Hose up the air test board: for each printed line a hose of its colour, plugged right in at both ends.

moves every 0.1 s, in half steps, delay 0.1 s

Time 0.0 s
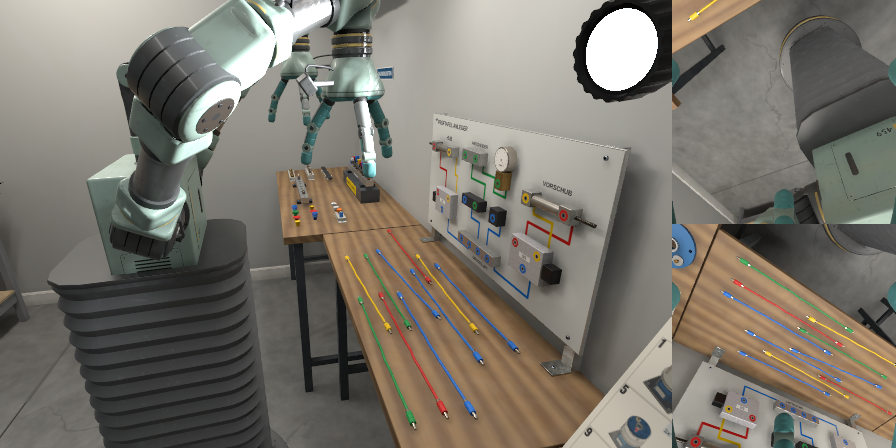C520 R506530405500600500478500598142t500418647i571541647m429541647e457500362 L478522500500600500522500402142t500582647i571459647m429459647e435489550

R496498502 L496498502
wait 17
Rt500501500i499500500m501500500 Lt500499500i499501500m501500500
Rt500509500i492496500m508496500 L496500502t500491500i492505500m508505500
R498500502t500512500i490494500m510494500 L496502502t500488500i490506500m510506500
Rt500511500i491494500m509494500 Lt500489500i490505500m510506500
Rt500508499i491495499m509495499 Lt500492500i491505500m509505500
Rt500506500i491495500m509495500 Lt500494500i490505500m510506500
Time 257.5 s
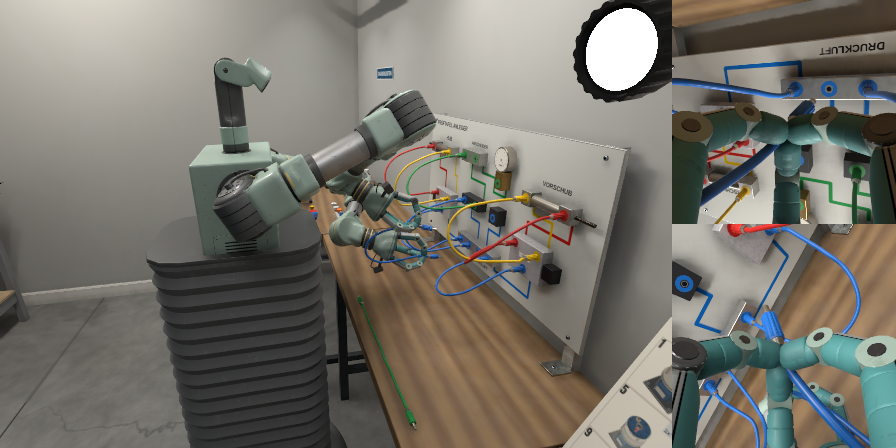C520 R550590480582551475445582484001t500491634i507501632m492501632e533520448 L560619495595525479509541591001t500510634i508499632m493499632e513585573

R593496511480454489500e541582397 L561496510492510476500
R600498510481454489500e539608381 L565502510491510478500i471513471m527513471
R606498509481454489500e533628370 L567502511491510478500
R604498508483460489500 L565504510491508480500
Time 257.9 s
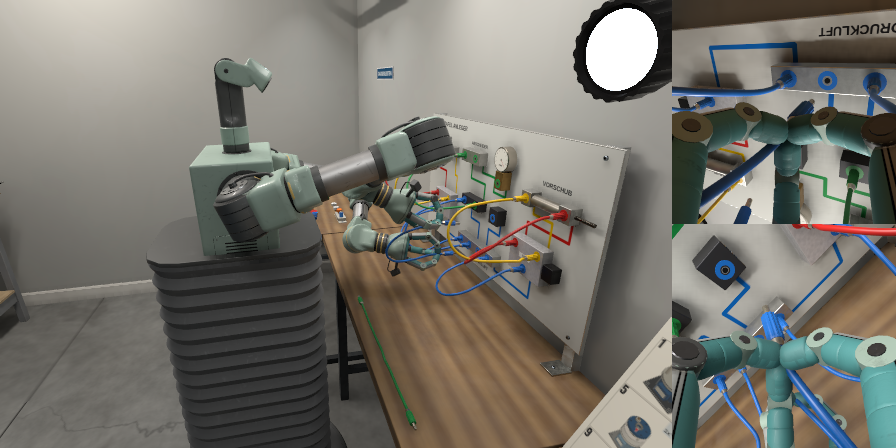C520 R566590483589545492456581462001t500491634i507501632m492501632e540531434 L571619497596511473520544588000t500510634i508499632m493499632e512582575

R594498507485468492500e511606407 L558502507492506485500
R574496506489478492500t500522479e504576438 L544502505492504489500
R552496506493486495500 L530500505493502491500
R528496504 L515498504
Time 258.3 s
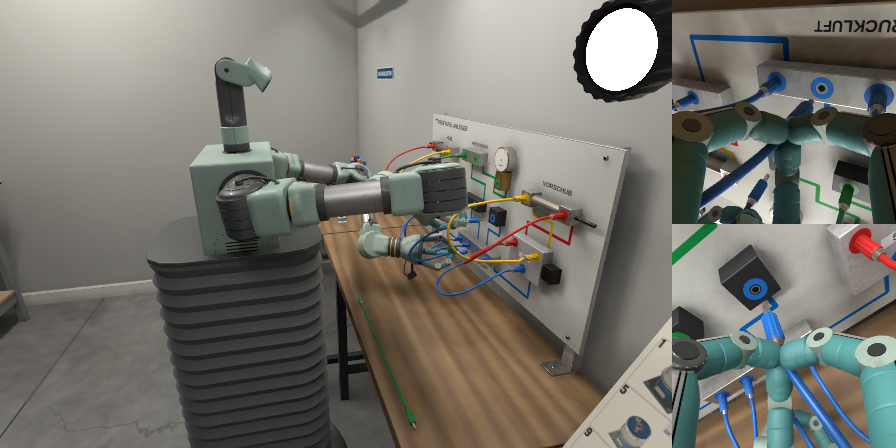C520 R581590485591541504467580449001t500491634i507501632m492501632e543548418 L580619498595501470526546585001t500510634i508499632m493499632e513582575

Ri473487472
hold
R498496502502498500500
Ri472487472m528487472
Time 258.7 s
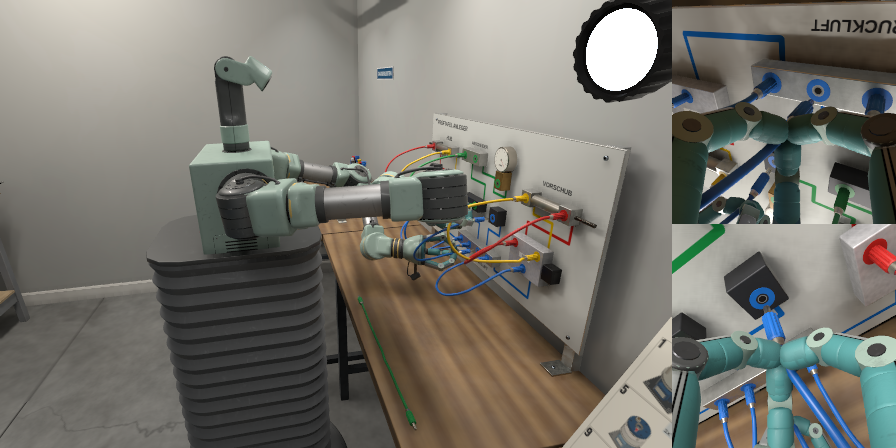C520 R584590485592540505469579448001t500491635i507501632m492501632e543550415 L582619499595499470527546584001t500510634i508499632m493499632e513582574

hold
hold
Ri472487471
hold
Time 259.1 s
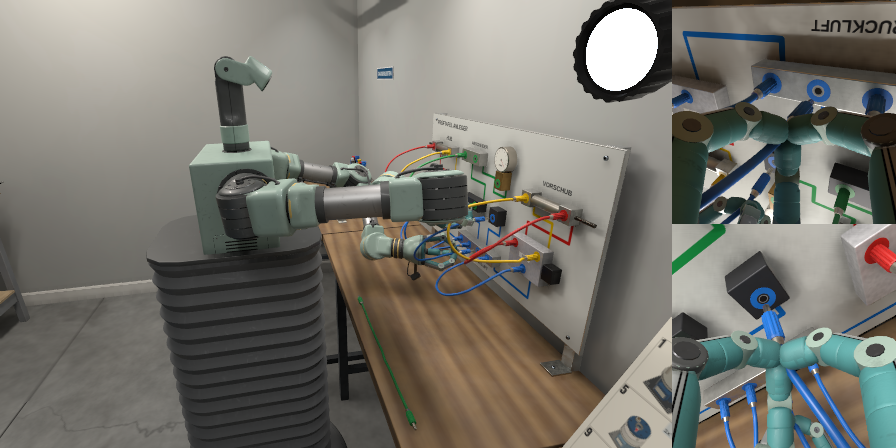C520 R584590486591540506469580448001t500491635i507501632m492501632e543550415 L582619499595499470527546584001t500510634i508499632m493499632e513582574

hold
R496498497
R496500497
hold
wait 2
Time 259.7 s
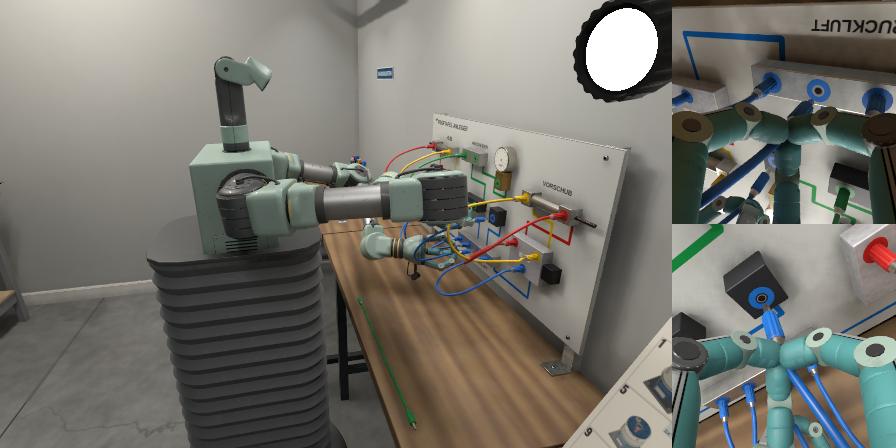C520 R584590485591540506469580448001t500491635i507501632m492501632e543550415 L582619499595499470527546584001t500510634i508499632m493499632e513582574

R502492500 L503504505
R508488501 L511512508
R512490502 L515510508
R512496504 L514502504
R509502506 L510494500
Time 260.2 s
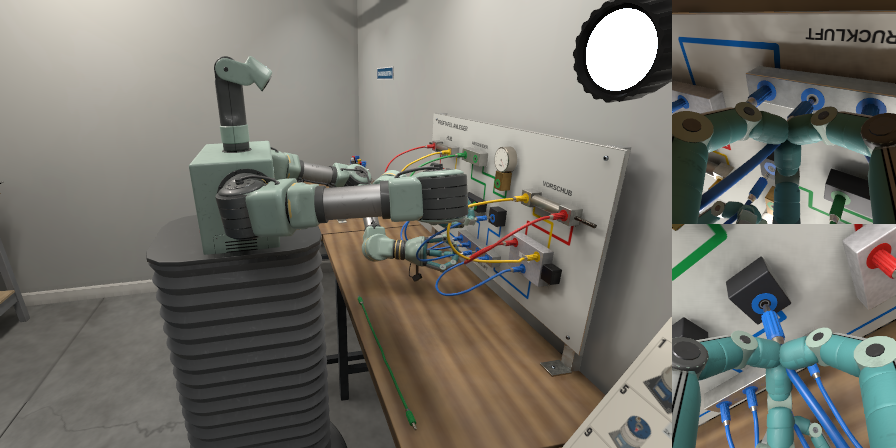C520 R585589486591540506469580448001t500491635i507501632m492501632e542550415 L583621500595499470527546584001t500510634i508499632m493499632e513583574

R507502505 L508492499
R508500503 L510492500499500504500
R508498501 L510492502499500508500
R512496502 L514490502498502510500
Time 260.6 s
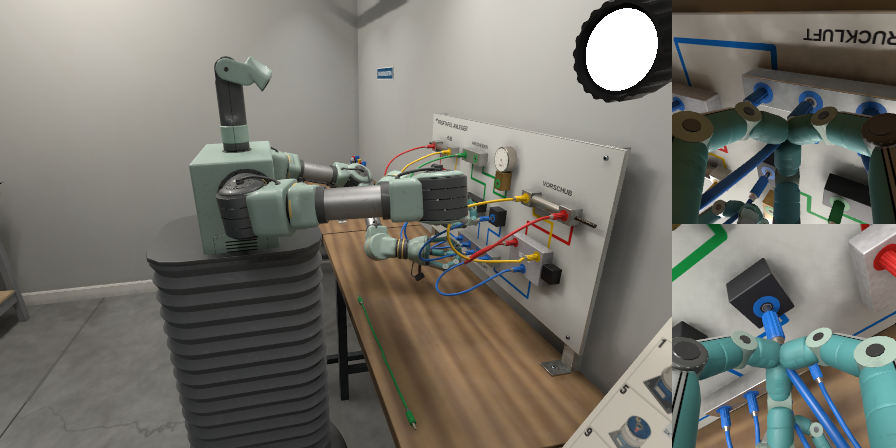C520 R587590486591540506468580448001t500491635i507501632m492501632e543550415 L585620500595500470527547584001t500510634i508499632m493499632e513582574

R514496500 L515492504498500510500
R514496500 L515494504
Rt500522478
L512498502502500502500
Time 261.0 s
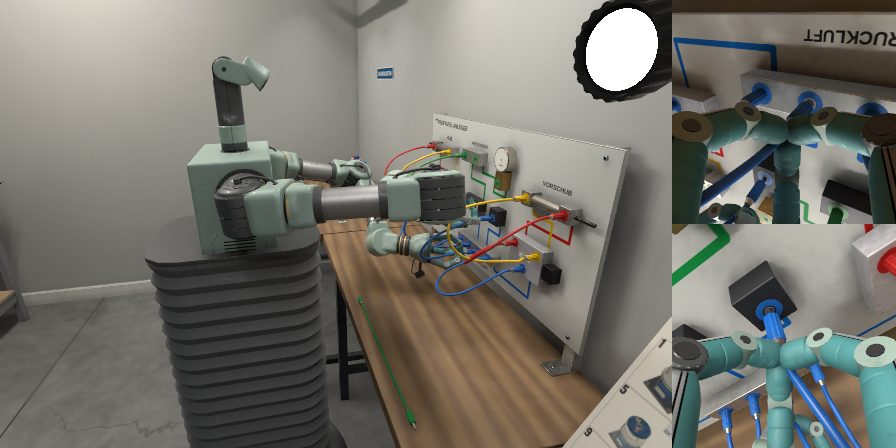C520 R588590487591540507469580448000t500491635i507501632m492501632e543551415 L586620500595504470525549584000t500509634i508499632m493499632e513580574

L510498502
R508500499
L508496503500500500500
hold
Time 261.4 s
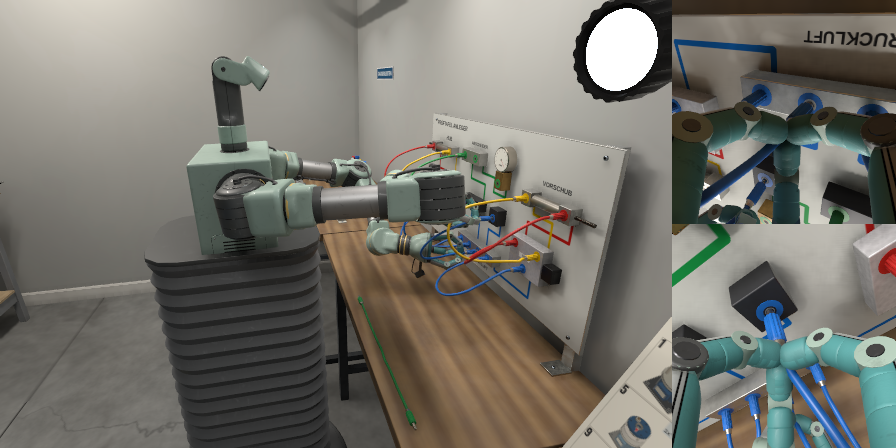C520 R588590487591540507469580448000t500491635i507501632m492501632e542551415 L587620500595505469525548584000t500509634i508499632m493499632e514579574

hold
hold
R514498498 L515498504
R525500498 L525500508
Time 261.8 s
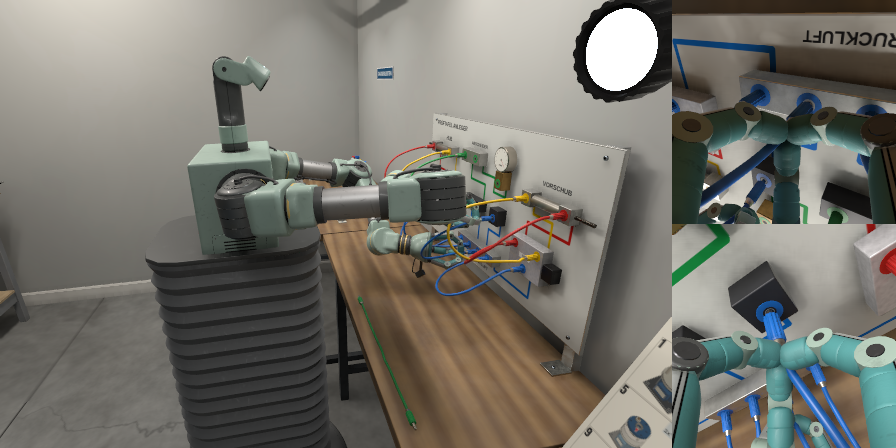C520 R589590487591540507469580448000t500491635i507501632m492501632e543551415 L587620500595505469525549584000t500509634i508499632m493499632e514579574

R537502498 L537500512
R547502497 L546500513
R555502499 L554500515
R559502499 L559500513t500479480
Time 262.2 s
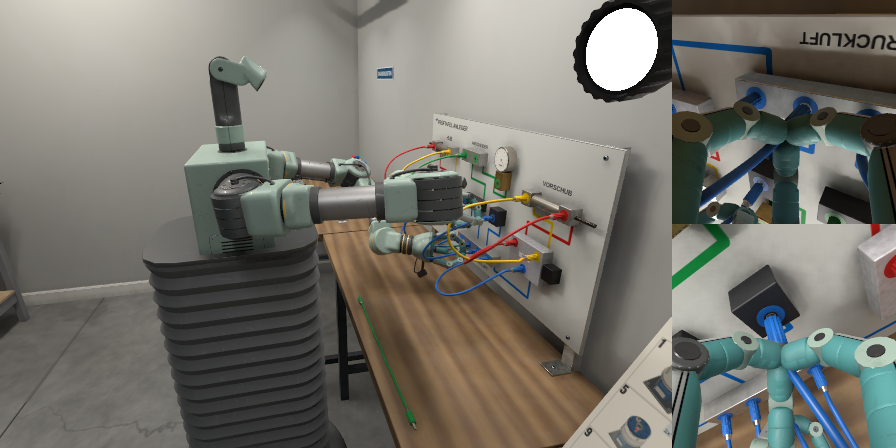C520 R591590487591541507469579448000t500492634i507502632m492502632e543551415 L589620500595504469525549583000t500509634i509498632m493498632e514579574

R553502500 L551500510m527514472
Rt500521480m528486473 L546500513i471514472
R544504501i472485473 Li471514473
R543504499498502498500
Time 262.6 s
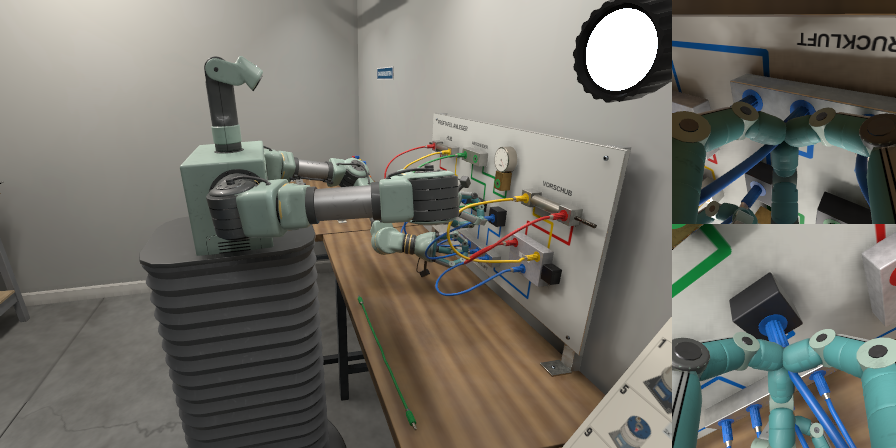C520 R592590487591541507469579448000t500493633i507503631m491503631e542552415 L590620500595505468526549583000t500508633i509498631m494497631e514579573

R543504499
hold
R531502499 L533498511
R512500498 L513498506
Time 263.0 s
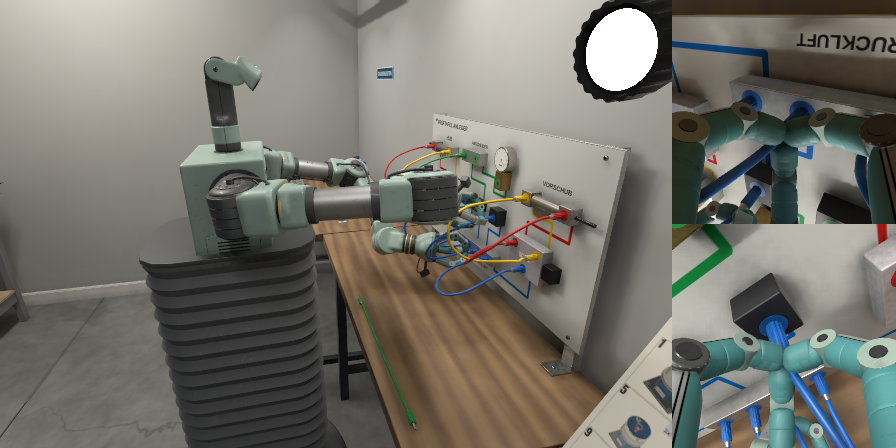C520 R593590487591540507469579447000t500493633i507504631m491503631e543552415 L590620500595505468526549583000t500508633i509498631m494497631e514579573

R496500497 L497498504
R486498496 L488498500
R482496497 L484496499e497502506
R482496497 L484496499i471514472
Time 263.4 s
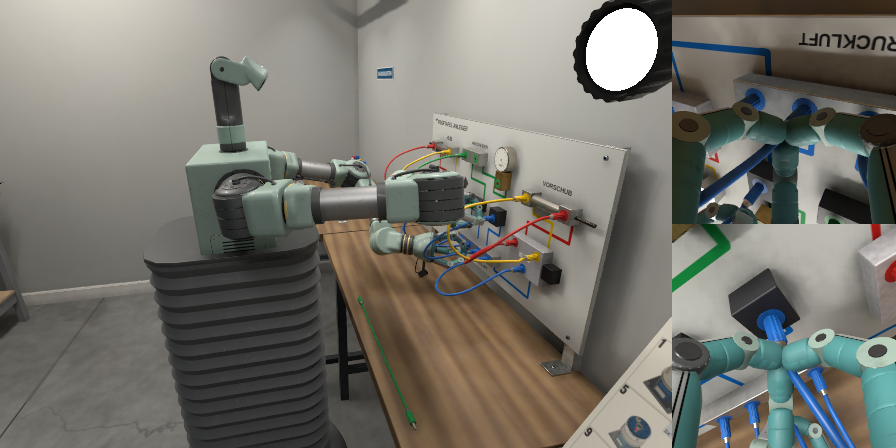C520 R591590487591540507469579448000t500492634i507503632m491502632e543551415 L589620500595505469525549584000t500508634i509498632m494497632e514580574

R486496498t500521479i472486472 L486496500
Ri472486471
Rt500522478m529487471 Li471513471m527514471
hold
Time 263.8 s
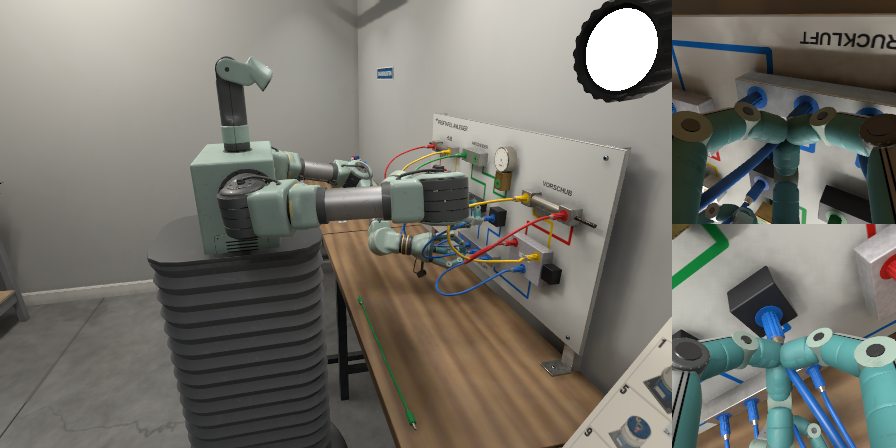C520 R590590486591540506469579448000t500491635i507501633m492501633e543551415 L588620500595505469525549584000t500509635i509499633m494498633e513580575

Lt500478478i470513470
Rt500523477m529487470
Lt500478479
Rt500516483i479491479m522491479 L494498501t500485484i478509479m520509479
R494496501t500502492i494500493m506500493 Lt500498493i493500493m505500493
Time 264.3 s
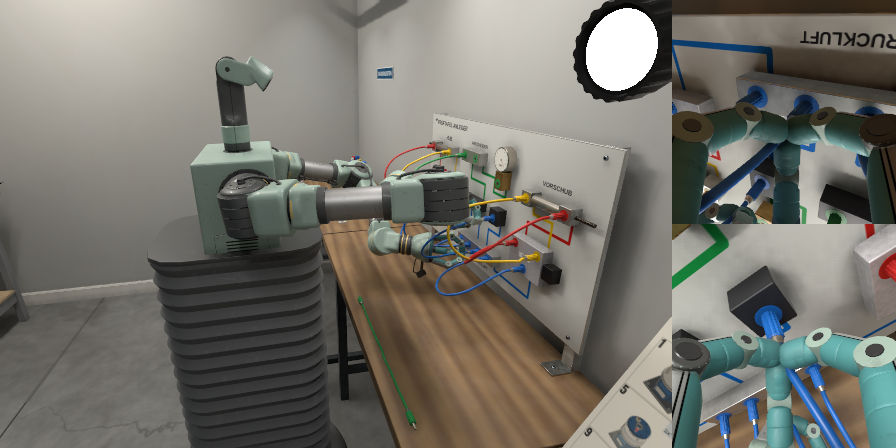C520 R589590486592540506469579448000t500491636i507501633m492501633e543551415 L587620500595504469525549584000t500509635i508499633m493499633e513580575

R496496501t500492497i507507499m494507499 L496498501t500508497i506493499m493493499
R496494501t500491498i509509500m492509500 Lt500509498i508491500m491492500
R491488505t500491501i509509501m492510501 L491500507t500511502i508490501m491492501
R487482506i505505501m495506501 L486504512t500507501i506493501m495496501
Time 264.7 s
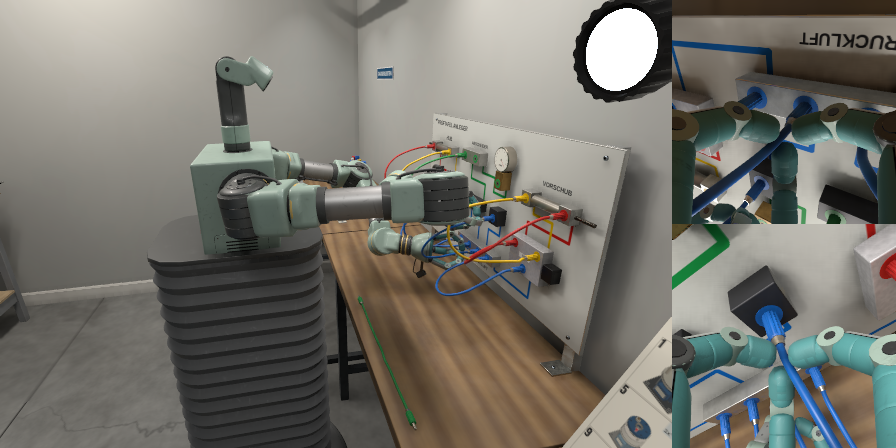C520 R589590486591540506469579448015t500484632i513507632m486507632e543551415 L587620500595505469525549584015t500516632i514493632m487493632e513580575

R478472511t500499500i501501500m499501500 L476510523i502498500m499499500
R466466513502502500500 L465514529i499501500
R444472509508514503500i499499500 L456512523t500500501m501501500e484510526
R425484502514528504500 L448506510502498502500t500498500e487512516
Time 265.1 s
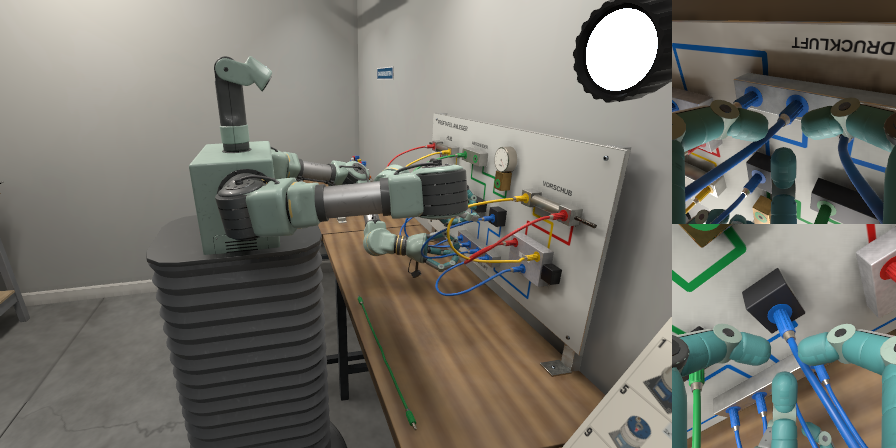C520 R586586488591540506469580448021t500482632i516510632m484510632e542548416 L584622504595505469525549584024t500522633i516490633m484490632e511581578

R415494497518538503500 L444500497t500497500e493510509
R412500492520544501500 L442498493503498505500i500501500
R414504491520546499500 L445498491503498505500t500498500
R417504489522548499500 L447500492503496505500
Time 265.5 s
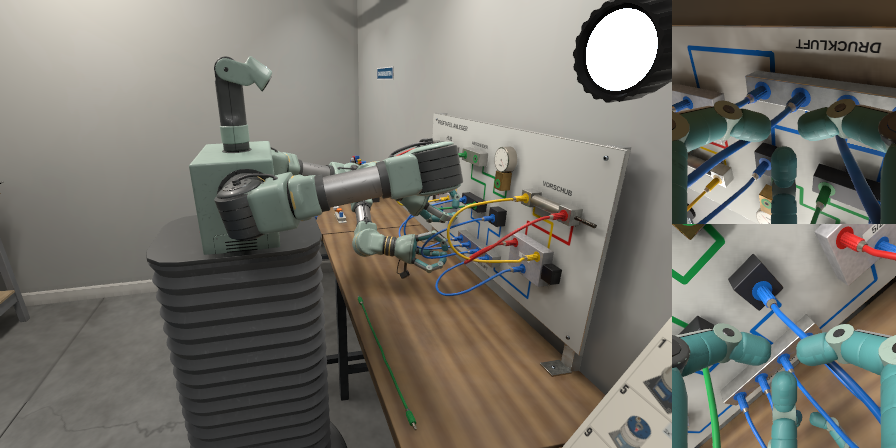C520 R573585487590542492458583464021t500482632i516509632m484510632e542541427 L575623504595507470523548585021t500519633i516491633m484491633e509583581

R419506485522548499500 L447500492503496505500
R420506483522548499500 L447502492505496507500e494518499
R425508478523548498500 L445504491506496511500e496512497
R429508475523546498500 L447506490508496513500
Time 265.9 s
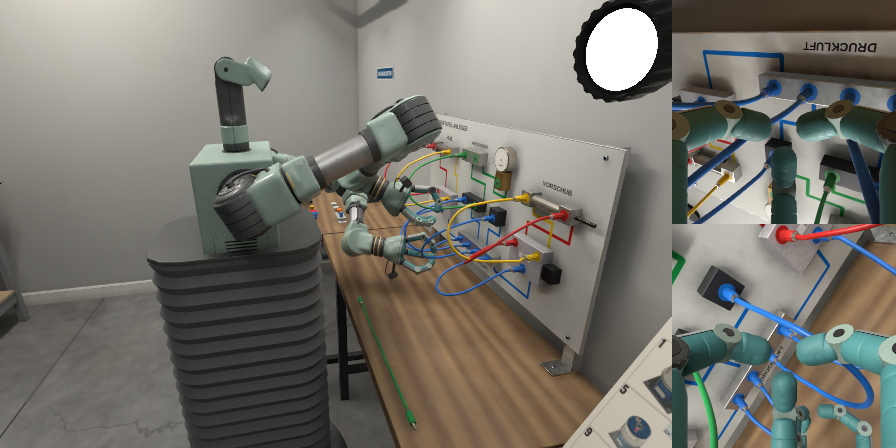C520 R560587484586544475452586486021t500482632i516509632m484510632e535523445 L567623503596511473519547586020t500518633i516491633m484491633e507587581

R434508469525546498500 L445510487507496517500
R439510464525546498500 L445514487509496520500
R444512455524546500500 L444518485512496524500
R452512448524544500500 L444522485514496527500e502516484
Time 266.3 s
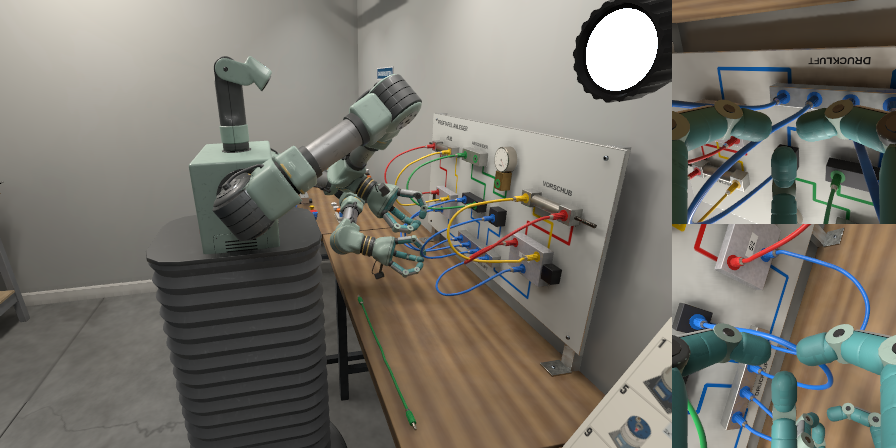C520 R550589479578547460452587511021t500482632i516509632m484510632e527513456 L558626501595521476513545588020t500518633i516491633m484491633e507589581

R457512439526544504500 L442528485517496533500e505514479
R465514430525542506500 L440532482518496537500e508514473
R470516420525542510500 L438536480520498542500e511512471
R475518415522538512500 L439536478521498544500e512514463
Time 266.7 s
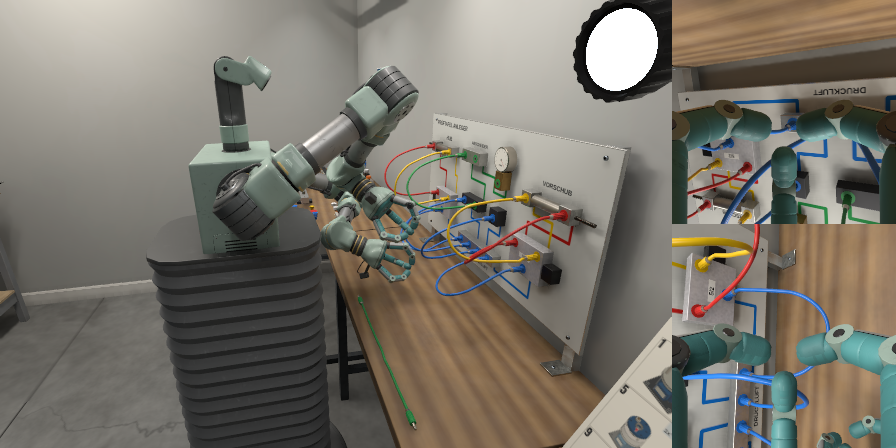C520 R543591469566556449456583534021t500482632i515509632m484509632e525509455 L549631499589540480503538592020t500518633i516491633m484491633e507592578

R481520412520536515500 L439534478523498544500e515514456
R486524411519532519500 L439530476525498545500e519512446
R489534405518532525500e534540362 L437524474526496543500e522508435
R492544397516532527500e532556349 L436516470528496543500e528500423
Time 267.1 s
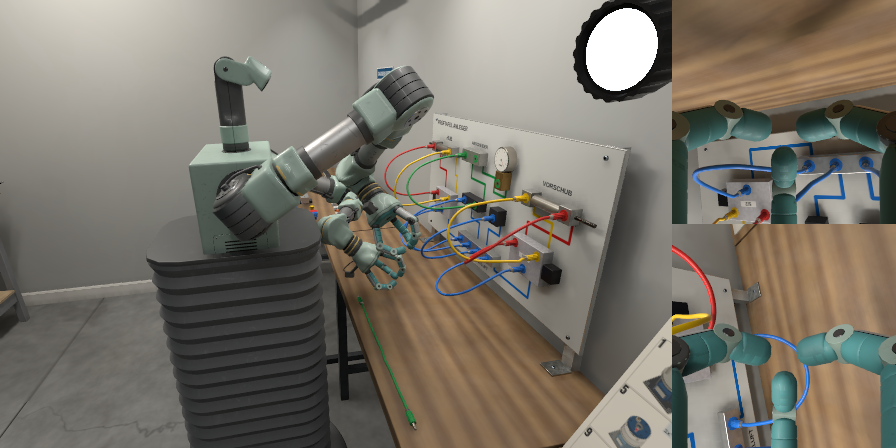C520 R540596454550567445457574552021t500482632i515509632m484510632e529510440 L539638495577563488494526596020t500518633i516491633m484491633e509595571

R495556392516534529500 L434506467528494541500e534486412
R495566388516534529500 L435496465528492541500
R492572385516536527500 L434486467528490539500
R486576384514538525500 L436476468529490537500
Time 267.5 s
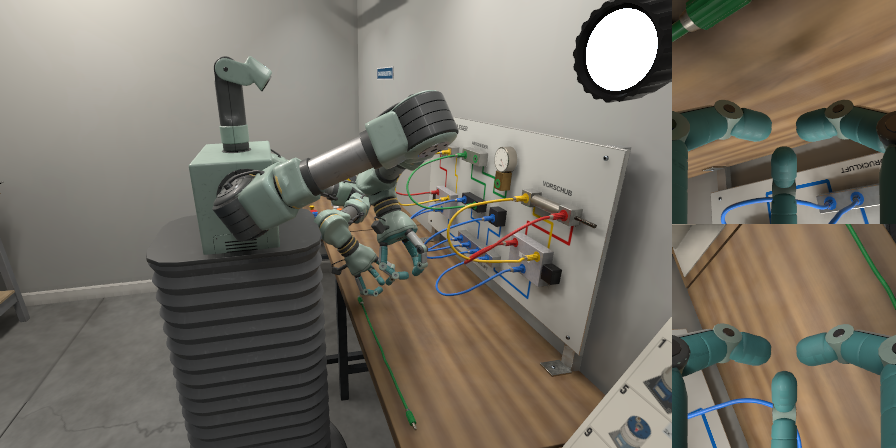C520 R539605437527578444457562566021t500482632i515509632m484509632e534519416 L529640490560580500486510599020t500518633i516491633m484491633e515594558

R478576383514536516500 L438472472531490537500
R469574386513532510500 L439468474531488537500
R459566390512528502500e447582360 L447470479530488539500e516428422
R454560396511524498500e435590360 L452476482528488541500
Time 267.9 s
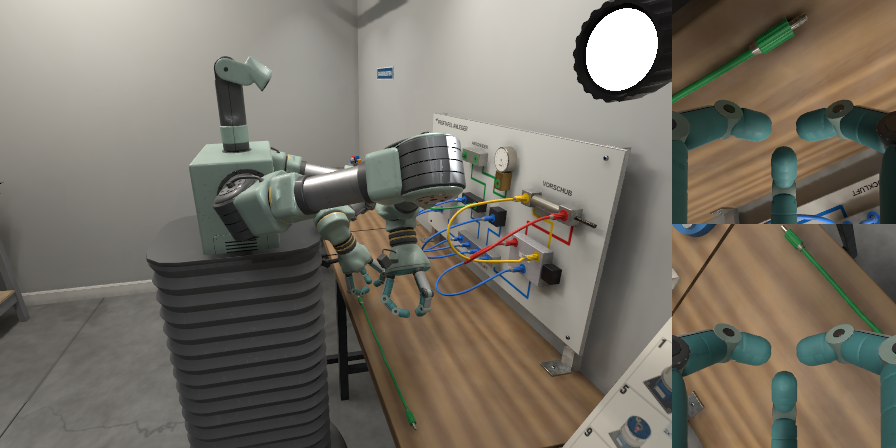C520 R536618418508584447466552578021t500482632i515509632m484509632e532532391 L519636485542589517480491598020t500518633i516491633m484491633e523577540

R450552405509520491500e425586371 L466486486528490543500
R453548416510518487500e417584384 L475498490526490543500
R460550431508516487500e422576403 L487510494525492545500
R470552445506514489500e435570427 L494520497524492542500
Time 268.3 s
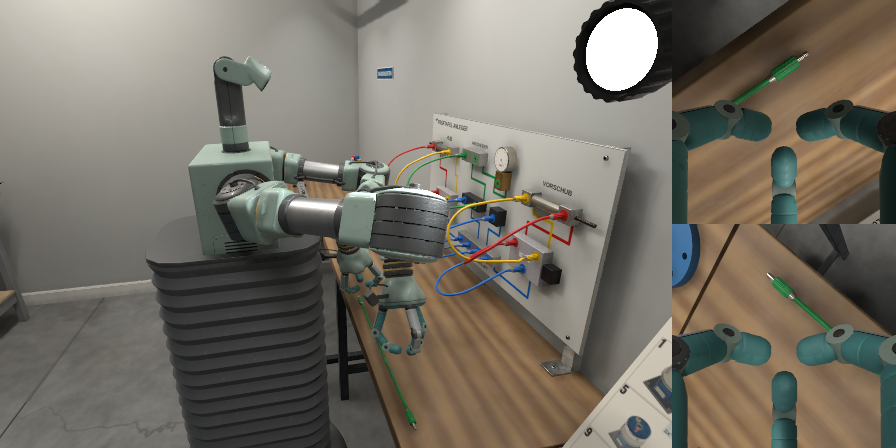C520 R529628402506587452477548585021t500482632i515509632m484509632e521546370 L513634483519593533479471594020t500518633i516491633m484491633e524571530

R484554461504510490500 L500526498522494538500
R494552475503506492500 L504528501517494531500
R500542488 L504524501513496522500
R501532494500502498500 L502518502510496516500
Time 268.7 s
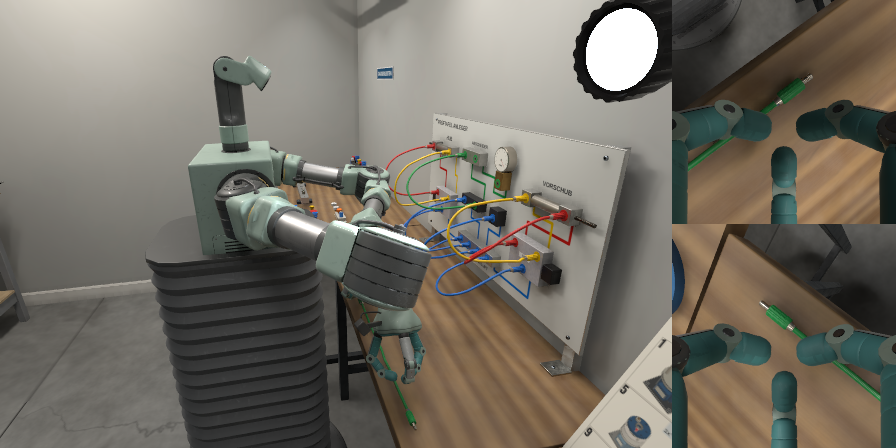C520 R527637395507588454485547587021t500482632i515509632m484509632e512556360 L513638483497590544483457589020t500518633i516491633m484491633e523573526

R500518498
L498504502
hold
hold
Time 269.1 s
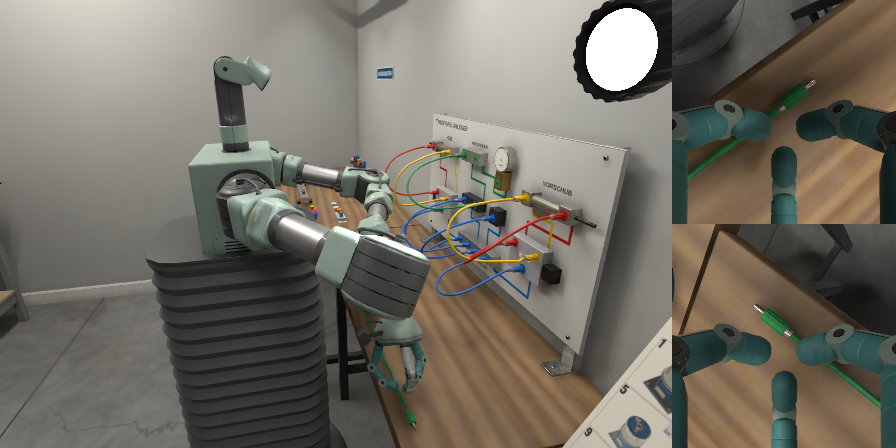C520 R527640395507588454485547587021t500482632i515509632m484509632e512559360 L513640483492588546485453587020t500518633i516491633m484491633e522575524

hold
hold
hold
R499496504
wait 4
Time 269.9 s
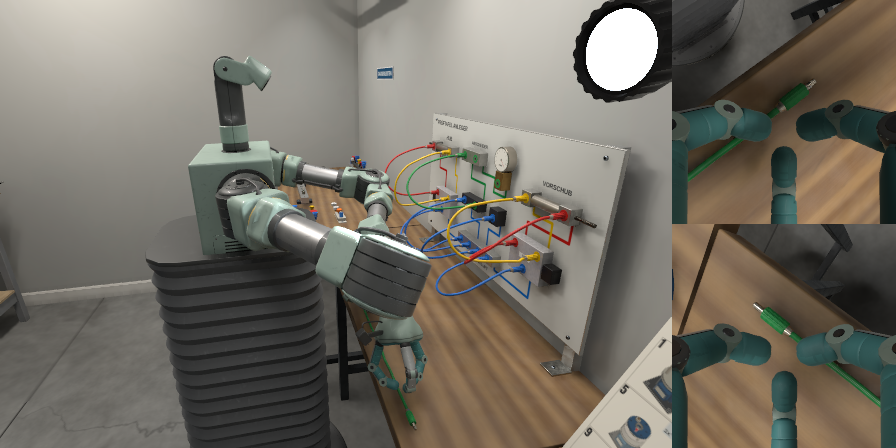C520 R527640395507588454485547587021t500482632i515509632m484509632e512559360 L513640483492588546485453587020t500518633i516491633m484491633e522575524

R500510500t500501499i498499499m502499499 L499512506500502500500t500499499i498501499m502501499
R503526496500498498500t500506497i492495495m508495495 L501526508t500495497i493504496m507504496
R503542494t500502499i497498498m502498498 L500542512500504502500t500498499i497501499m503502499
R503548494500496498500t500506497i492495495m508495495 L500548510t500495498i493504496m507504496
R501544496t500500501i500500501m500500501 L499544508t500501502i502499502m498499502
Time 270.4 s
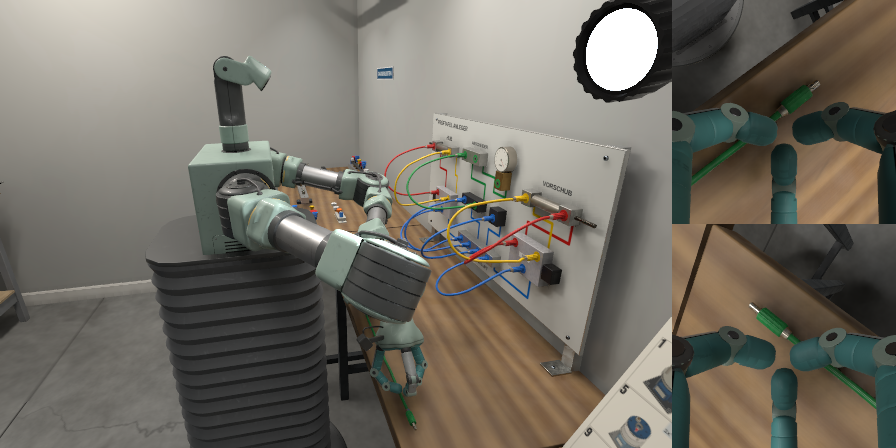C520 R528644394508588454485547587011t500485630i511506629m489507629e512561360 L513644484492588547486453587011t500515631i511493630m489493630e522579525

R500534498t500504499i495497498m505497498 L499536506500502500500e493544505
R500522500t500497503i505503504m495503504 L497524506
R498514502 L497514504
Ri506504504 L498504502t500501500m499499501
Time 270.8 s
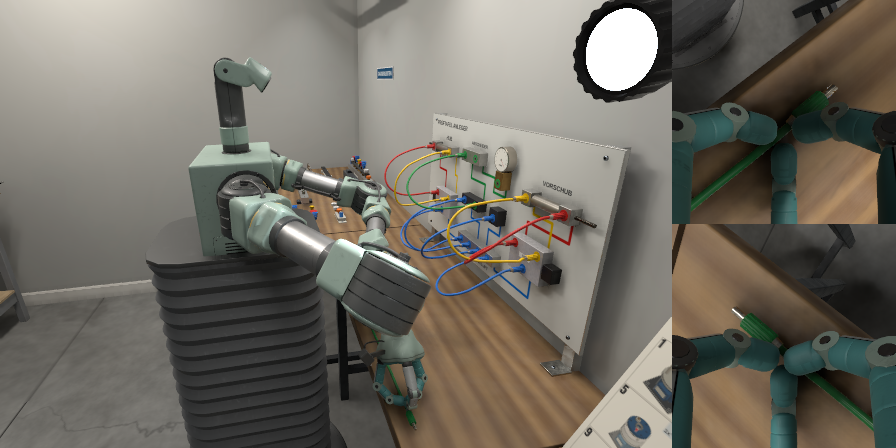C520 R529651394509588454484547587005t500488630i508505629m491505629e512566360 L513651485492588547487453587013t500515632i513493632m487493632e520586526

Ri506504504 Li501499501
Rt500498501i507505505 Lm498498501
Li502498501
Rt500498501m499501501 Lt500502501
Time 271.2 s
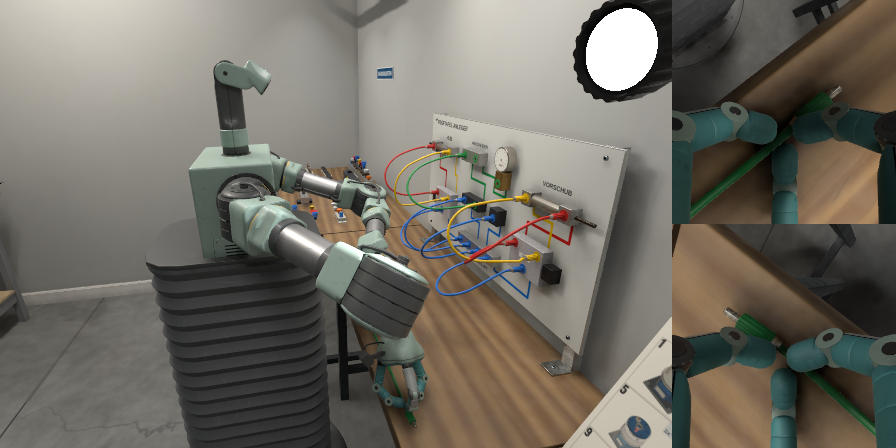C520 R529651394509588454484547587014t500485632i512507631m486507632e512566360 L513651485493588547487453587013t500515632i513493632m487493632e520586526

Lt500502502i502498502m498497502
Ri504504503 Li502497502
Rt500501501i501502502m501500501 Lt500499502i500499502m500499502
Rt500504501i497499501m503499501 Lt500496501i497501501m503501501
Rt500505501m504498501 Li496501501
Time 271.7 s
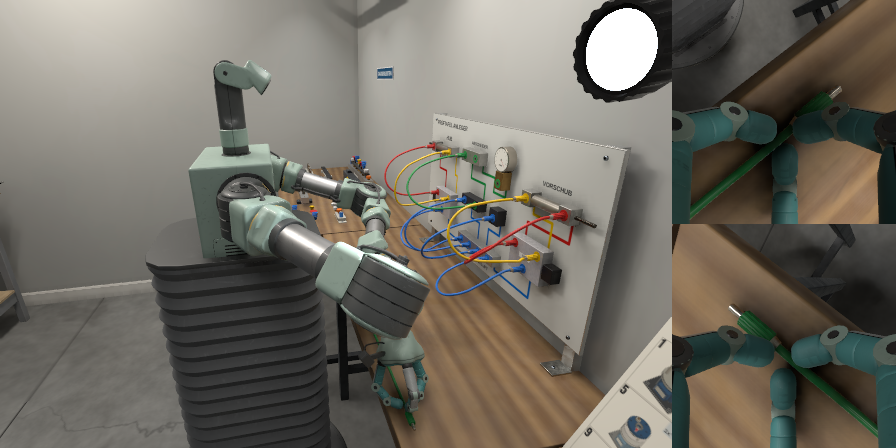C520 R529651394509588454484547587015t500484632i513507632m487507632e512566360 L513651485493588547487453587013t500515632i513493632m487493632e520586526

Rt500504500i496498500m504498500 Lt500496500i496502500m504501500
Ri496498500m504498500 Lt500501500i496502500m504502500
R498502500t500499500i496498500m505498500 Lt500501500i496502500m504502500
Ri498499500m504498500 Li496502500m504502500
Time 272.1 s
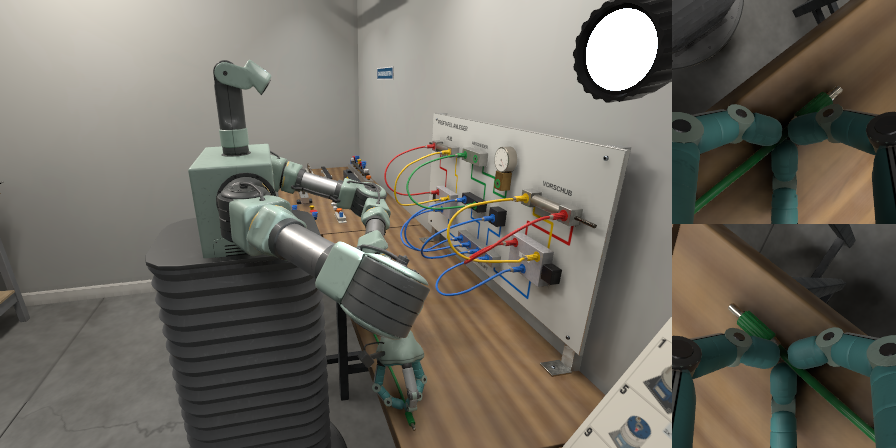C520 R529651394509588454484547587007t500488633i510506632m491505632e512566360 L513651485493588547487453587007t500512633i509495633m490495632e520586526

Ri500501500m505498500 Li495502500m501499500
Ri500501500m503499500 Lt500493496i491504494m509504494
Rt500507496i490496494m509495493 Lt500485490i482510483m519509484
Rt500515490i481490484m518490483 L499502506t500479483i475514471m526514472
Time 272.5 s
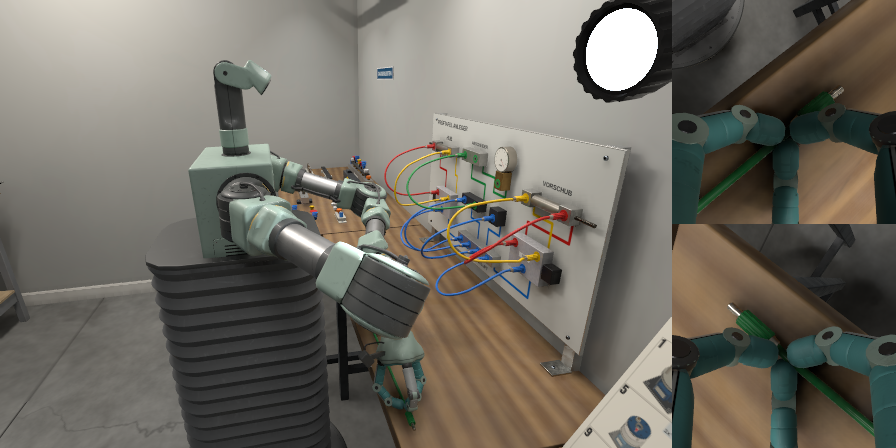C520 R529651394509588454484547587006t500487633i511505633m493504633e512566360 L513651484493588546487453587005t500513633i508496633m490496633e520586526

Rt500521483i473486473m525486471 Li475514472m527514473
Ri473486473 Lt500480483
Rt500521482m525486473 Li475513474
hold
Lt500480482
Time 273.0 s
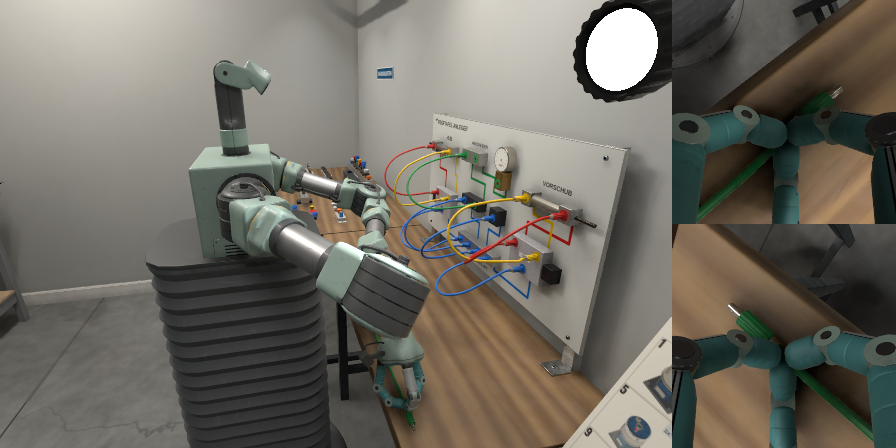C520 R529651394509588454484547587003t500489633i510504631m494503631e512566360 L513651484493588547487453587003t500510633i507497631m491496632e520586526

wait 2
R498500498
R498498500 L499500504
R498494502 L500496502
R497482504 L498482500
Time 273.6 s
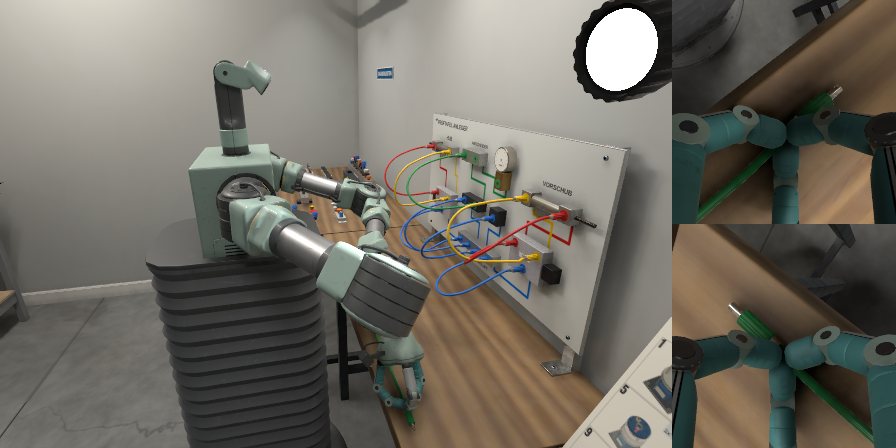C520 R529651394509588454484547587003t500489633i510504631m494502631e512566360 L513651484493588547487453587002t500510633i507497631m491496632e520586526

R497466508t500521481i473487474 L499466496
R494450509 L497450493
R494438511 L499440492i474513473
R494442509m526487473 L497444493t500480481
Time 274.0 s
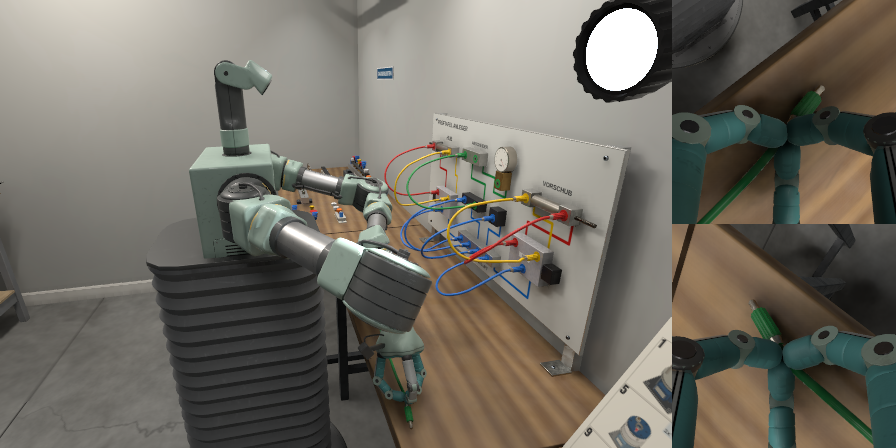C520 R529646395509588454484547587002t500490634i510503631m494501631e512564360 L514646484493588547487453587002t500510633i507498631m491498631e521582525

R497454508t500521480i473488475 L497454495t500479481i473513473m526512474
R497472506 L498472498e502484498
L498484500
hold
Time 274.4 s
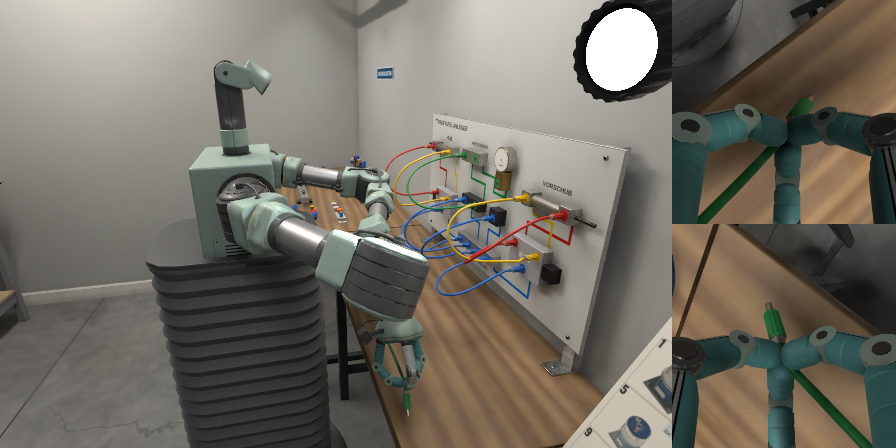C520 R528640396509589454484547587001t500490634i509502631m494501631e512560360 L514640483493588547487453587001t500510634i507498632m492499631e523575524

Rm527487473 Lt500479480m527512473
R498496502
L498498502
Rt500522479i473488474
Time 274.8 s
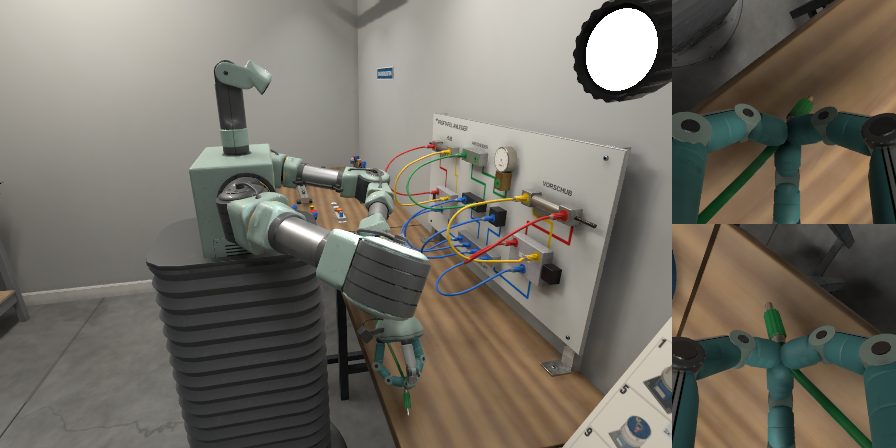C520 R528639396509588454484547587001t500490635i509501631m494501631e512559360 L514639483493588547487453587001t500510634i508498632m493499632e523575524

R497492504 L497492504500502498500i472513472
R498478510 L495476505501508494500
R505460517500500502500i472488474m527487472 L494452509502518488500
R520438529499500506500 L497424518505528483500m527513472
